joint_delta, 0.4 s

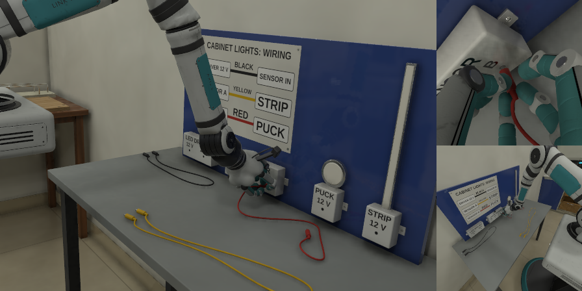R joints 20 55 104 -41 -33 -149, 712 -135 859, 76 12 -64, -65 13 -75, 10, tips 0 -10 144, 27 -8 143, 10 11 147, -10 9 145, -25 -8 146. Torso joints 752. Base. Camera -113 -912 1301, 62 73 -29, 77 -64 5

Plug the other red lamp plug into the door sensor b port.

R498502491497504506497t500501500i500500500m499497499r501498500l500500500 B500500500
